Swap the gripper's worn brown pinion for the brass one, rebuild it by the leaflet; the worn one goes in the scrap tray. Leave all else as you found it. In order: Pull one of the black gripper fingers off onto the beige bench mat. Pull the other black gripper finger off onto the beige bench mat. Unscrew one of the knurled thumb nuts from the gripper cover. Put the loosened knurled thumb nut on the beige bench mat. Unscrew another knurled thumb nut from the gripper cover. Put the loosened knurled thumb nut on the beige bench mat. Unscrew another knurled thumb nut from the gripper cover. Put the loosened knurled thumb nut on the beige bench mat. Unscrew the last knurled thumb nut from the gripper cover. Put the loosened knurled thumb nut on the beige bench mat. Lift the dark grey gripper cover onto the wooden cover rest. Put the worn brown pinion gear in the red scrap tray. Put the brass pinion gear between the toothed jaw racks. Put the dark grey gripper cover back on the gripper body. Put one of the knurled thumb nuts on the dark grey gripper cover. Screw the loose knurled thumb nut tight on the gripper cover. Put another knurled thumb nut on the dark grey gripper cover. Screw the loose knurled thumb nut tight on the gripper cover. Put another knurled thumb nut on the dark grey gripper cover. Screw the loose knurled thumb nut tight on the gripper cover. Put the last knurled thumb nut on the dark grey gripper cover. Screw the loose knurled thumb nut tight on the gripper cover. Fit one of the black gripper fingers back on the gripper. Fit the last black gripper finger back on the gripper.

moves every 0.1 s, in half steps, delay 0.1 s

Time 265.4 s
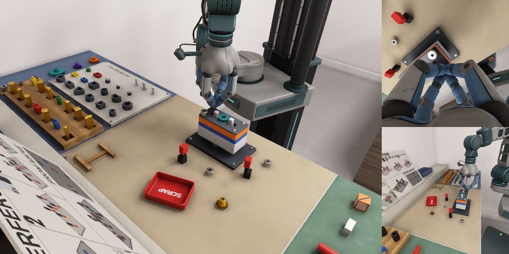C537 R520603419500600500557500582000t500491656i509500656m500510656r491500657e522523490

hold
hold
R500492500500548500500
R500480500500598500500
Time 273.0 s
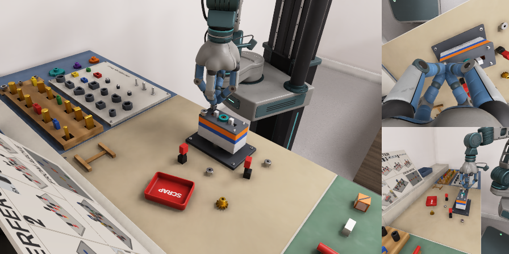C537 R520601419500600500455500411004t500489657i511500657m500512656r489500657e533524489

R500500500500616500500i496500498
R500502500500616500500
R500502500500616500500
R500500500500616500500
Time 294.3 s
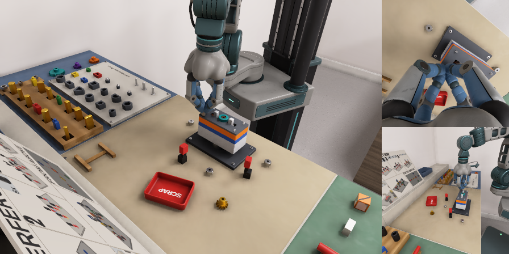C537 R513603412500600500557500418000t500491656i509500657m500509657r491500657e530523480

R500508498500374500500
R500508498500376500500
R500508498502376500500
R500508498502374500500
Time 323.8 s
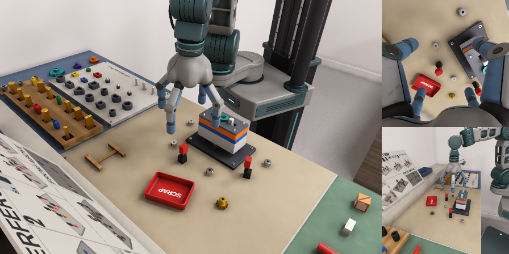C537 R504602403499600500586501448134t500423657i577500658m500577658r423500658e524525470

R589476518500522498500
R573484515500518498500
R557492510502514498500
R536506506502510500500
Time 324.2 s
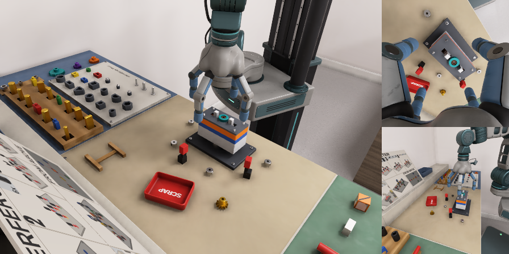C537 R522598407499600499576500435134t500423657i577500658m500577658r423500658e531523478

R520514503
R506510502500502498500
hold
hold
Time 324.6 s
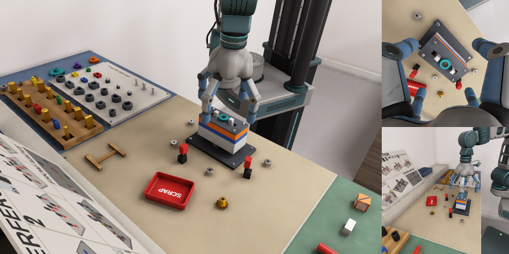C537 R525600407500600500574500432134t500423657i577500658m500577658r423500658e533523478

hold
R500514500
R500528500
R500536500
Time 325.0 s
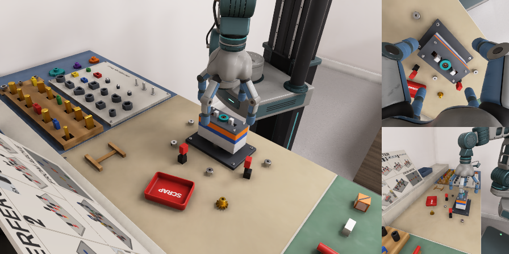C537 R525602407500600500574500432134t500423657i577500658m500577658r423500658e533523478

R500536502
R500532502
R500526500
R500514500
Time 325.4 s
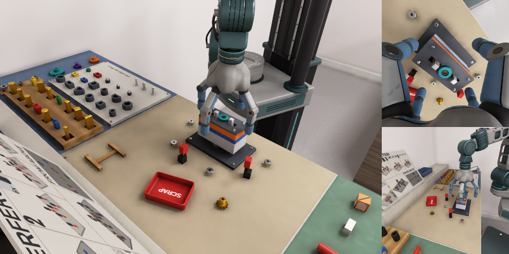C537 R526609407500600500574500433134t500423657i577500658m500577658r423500658e532523476

hold
hold
Rt500506500i495500500m500495500r505500500
Rt500512500i489500500m500489500r511500500
Rt500512500i489500500m500489500r511500500
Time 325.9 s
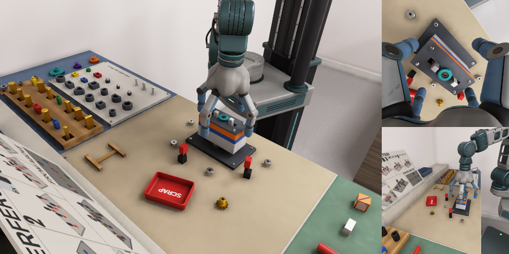C537 R526610407500600500574500433134t500423657i577500658m500577658r423500658e532523476

Rt500501501i489500500m500489500r511500500
Ri489500500m500502500r511500500
Rt500499500i489500500m500502500r511500500
Rt500499500i489500500r511500500
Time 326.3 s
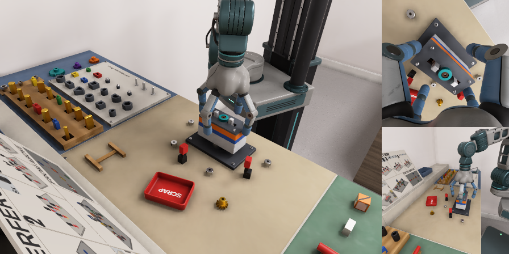C537 R526610407500600500574500433121t500429658i562500658m500569658r438500658e532523476

Ri488500500r512500500
Rt500499500i488500500r512500500
Ri488500500r512500500
Ri487500500r513500500
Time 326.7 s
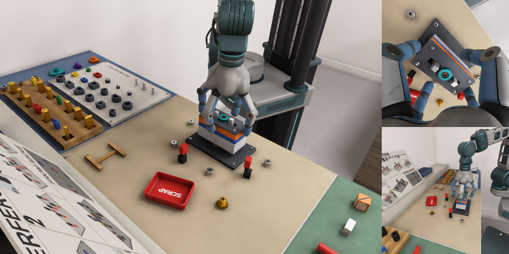C537 R526610407500600500574500433124t500428658i548500658m500571658r451500658e532523476

Ri487500500r513500500
Ri487500500r513500500
Ri493500499r503500499
Rt500510501i485500494m500484501r515500494
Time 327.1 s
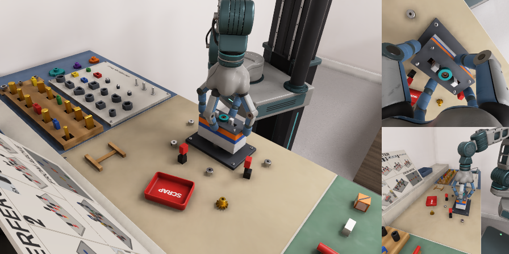C537 R526610407500600500574500433124t500428658i536500659m500571658r463500659e532523476

Rt500521500i471500486m500468498r529500486
Rt500528497i461500478m500457493r539500479
Ri462500479
Rt500526498
hold
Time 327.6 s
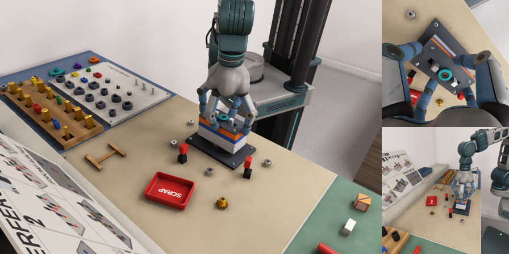C537 R526610407500600500574500433117t500432657i535500658m500568658r465500658e532523476

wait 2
R500496500
R500492500
R500490500
R500488500
R500486500
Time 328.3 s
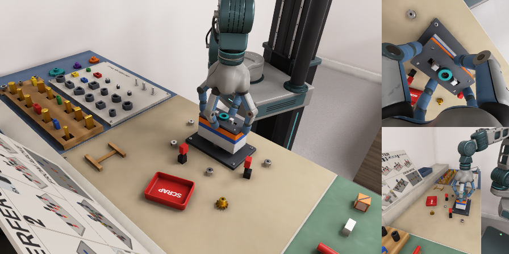C537 R526609407500600500574500433117t500432657i535500658m500568658r464500658e532523476

R500482500
R500474500500502500500
R498464500500506500500e510500503
R490462499502514500500
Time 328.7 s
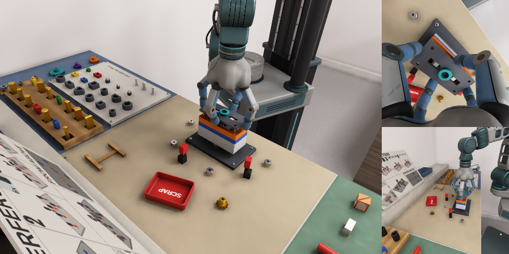C537 R526606407500600500574500432117t500432657i535500658m500568658r464500658e532523477

R480466495500520502500
R464478494500524500500i463500480r538500480
R451488493500528500500
R437502488500536500500
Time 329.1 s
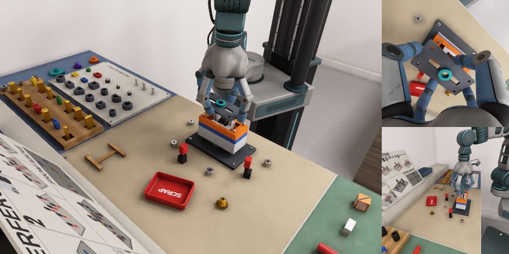C537 R521598406500600500564500423117t500431657i535500658m500568658r464500658e533523477

R425514485500542500500
R411522484500550500500
R403526484500554502500
R399528483500556502500
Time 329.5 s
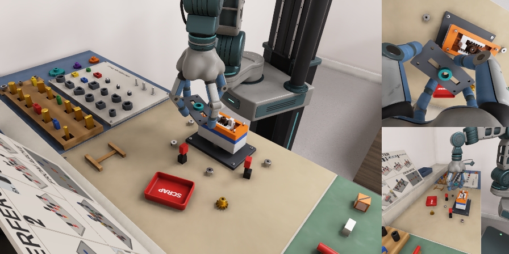C537 R506600404500600500538500407117t500431657i535500658m500568658r464500658e528524471

R399530483500558502500
R399530483498558500500
R398528481498556502500
R398528481498556502500
